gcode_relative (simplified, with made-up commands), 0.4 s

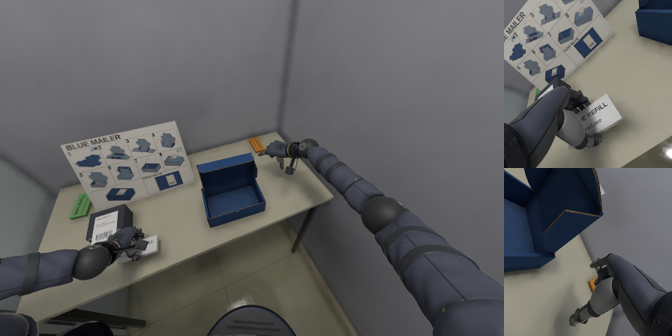R 728 -50 122, 34 11 -93, 41 88 25, 72, tips 15 -12 123, 15 106 124, 6 44 74, -10 40 66, -21 39 60. L 346 415 47, 0 0 -100, -93 -36 0, 54, tips 15 -8 125, 21 -77 125, 4 -78 125, -12 -77 121, -28 -90 109. Base. Camera 130 5 704, 68 4 -73, 5 -100 0

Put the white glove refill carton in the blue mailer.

T1 G91 G1 X-0.1 Y0.2 Z-0.8 A0.0 B0.0 C0.0 S71.8
T2 G91 G1 X16.4 Y-37.7 Z54.8 A0.0 B0.0 C-0.9 S39.4
